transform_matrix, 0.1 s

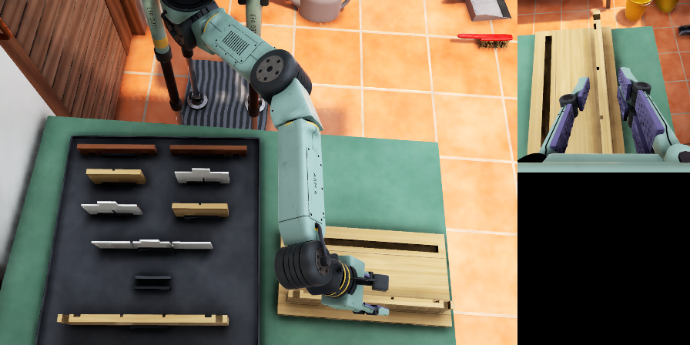R 847 421 147, 5 64 -77, 100 -8 -1, 38. Base. Camera 977 191 1048, -38 -1 -93, -7 100 2
matrix: 0.068 0.996 0.049 0.847 0.764 -0.084 0.640 0.421 0.641 -0.006 -0.767 0.147; gripper: 0.038
base: 0.000 0.000 0.000

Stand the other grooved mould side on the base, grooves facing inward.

matrix: 0.193 0.969 0.154 0.851 0.737 -0.247 0.629 0.404 0.648 -0.008 -0.762 0.193
